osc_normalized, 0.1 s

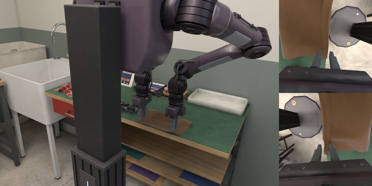R 278 -94 859, 0 0 -100, 100 4 0, 22. L 271 83 857, 0 0 -100, -100 -5 0, 22. Base. Camera -565 -488 1404, 76 53 -38, 58 -81 2

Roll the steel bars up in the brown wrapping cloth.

[0.029, 0.030, 0.045, 0.000, 0.000, 0.000, 0.44, 0.037, 0.034, 0.045, 0.000, 0.000, 0.000, 0.60, 0.000, 0.000, 0.000]
